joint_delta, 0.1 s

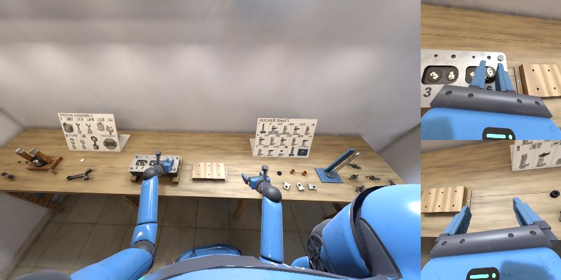R joints 22 -20 121 18 -54 157, 461 -308 168, 76 -4 -65, -5 -100 0, 94. L joints 2 7 87 23 -46 150, 649 173 139, 75 -25 -61, -33 -94 -1, 24. Torso joints 801. Base. Camera 108 -11 906, 66 -10 -74, -15 -99 0

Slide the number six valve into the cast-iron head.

L500501480507517490511 B500500500
